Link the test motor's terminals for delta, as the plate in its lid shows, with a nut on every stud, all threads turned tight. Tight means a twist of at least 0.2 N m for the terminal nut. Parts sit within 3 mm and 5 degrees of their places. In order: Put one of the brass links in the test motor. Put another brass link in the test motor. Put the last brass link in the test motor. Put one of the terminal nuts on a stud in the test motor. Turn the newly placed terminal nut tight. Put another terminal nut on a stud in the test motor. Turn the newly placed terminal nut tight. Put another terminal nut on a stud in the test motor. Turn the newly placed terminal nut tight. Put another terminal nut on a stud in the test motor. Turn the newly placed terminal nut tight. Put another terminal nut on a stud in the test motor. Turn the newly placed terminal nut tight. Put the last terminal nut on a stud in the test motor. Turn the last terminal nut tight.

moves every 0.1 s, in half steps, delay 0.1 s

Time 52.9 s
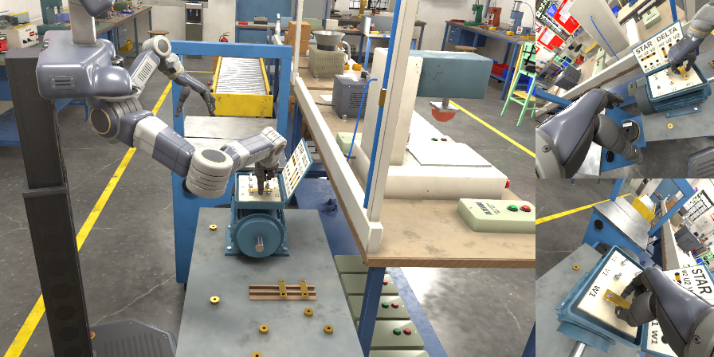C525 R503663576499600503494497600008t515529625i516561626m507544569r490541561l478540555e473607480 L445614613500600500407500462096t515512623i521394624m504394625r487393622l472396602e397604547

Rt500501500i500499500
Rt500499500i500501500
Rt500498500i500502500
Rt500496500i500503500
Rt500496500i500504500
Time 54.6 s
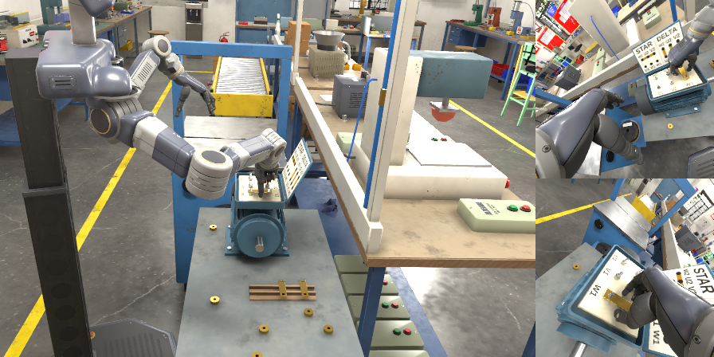C525 R503664576499600503494497600018t515524625i515570626m507544574r490540566l479539559e473608480 L445614613500600500407500462096t515512623i521394624m504394625r487393622l472396602e397604547

R509450471500524500500e490462469
R519454446500540500500
R526482425500550500500
R531514416500554500500e451490440
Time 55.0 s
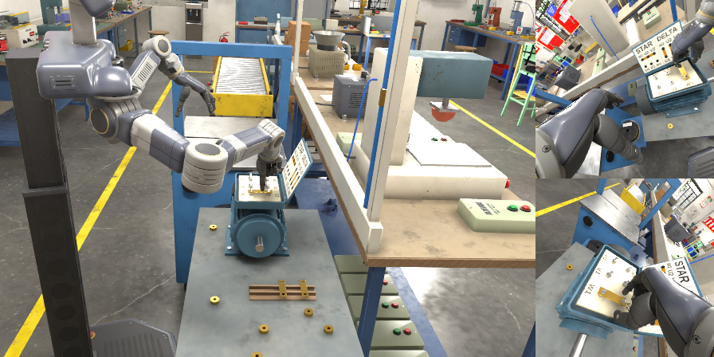C525 R505655570500600503510497599020t515522625i515571626m507544574r490540566l479539559e470601473 L445614613500600500407500462096t515512623i521394624m504394625r487393622l472396602e397604547

R530542418500554500500e454496451
R527558426498554499500
R523570435498554499500
R521576441500554500500
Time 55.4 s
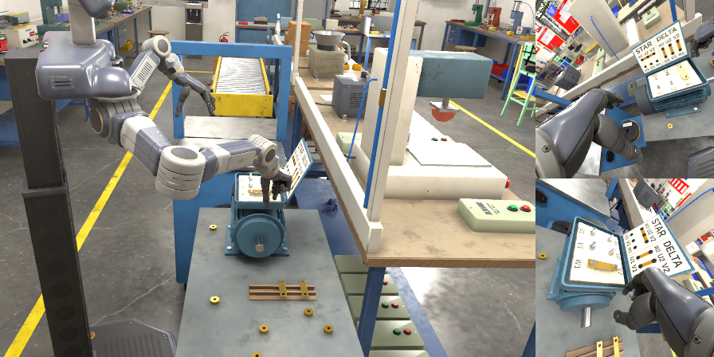C525 R512662552501600503549497587020t515522625i515571626m507544574r490540566l479539559e459600462 L445614613500600500407500462096t515512623i521394624m504394625r487393622l472396602e397604547

R519578444500552500500
R519580446500552500500
R518584448498554499500
R518584451498554499500
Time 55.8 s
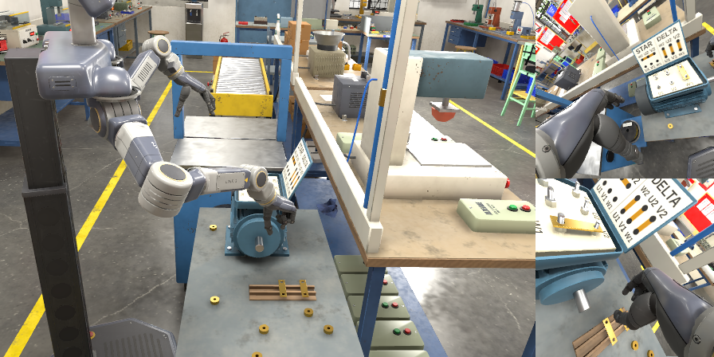C525 R517680539501600503579497561020t515522625i515571626m507544574r490540566l479539559e452610459 L445614613500600500407500462096t515512623i521394624m504394625r487393622l472396602e397604547

R516582454498550499500
R514576458498546499500
R512564463498540499500e470564529
R508550473498532499500e478546527
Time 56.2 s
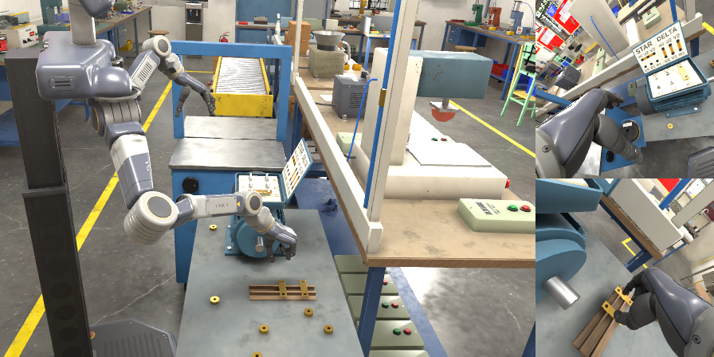C525 R521698529502600501596498527020t515522625i515571626m507544574r490540566l479539559e442630464 L445614613500600500407500462096t515512623i521394624m504394625r487393622l472396602e397604547

R506538481499524497500e483536523
R503528486498516499500
R499514493498510499500
R498502499
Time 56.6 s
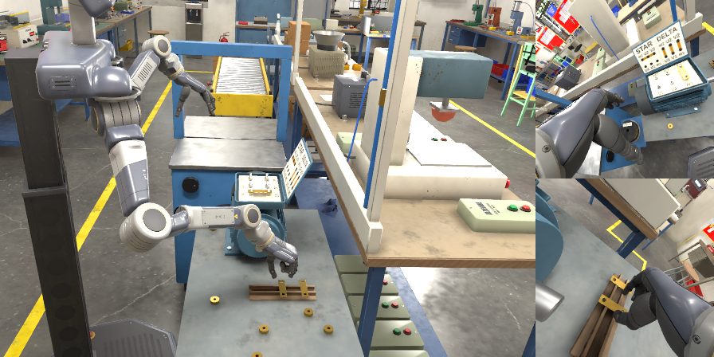C525 R523708524502600501600497508020t515522625i515571626m507544574r490540566l479539559e439638469 L445614613500600500407500462096t515512623i521394624m504394625r487393622l472396602e397604547

R497498501500500500500
hold
hold
R498510499
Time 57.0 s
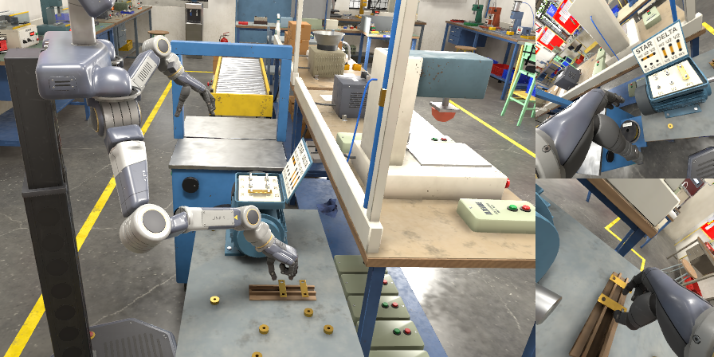C525 R523708523503600500600497506020t515522625i515571626m507544574r490540566l479539559e438639469 L445614613500600500407500462096t515512623i521394624m504394625r487393622l472396602e397604547

R498524499
R499532502
R499530502t500502500i500498500
R499524502t500506499i500494499m500500499r500500499l500500499
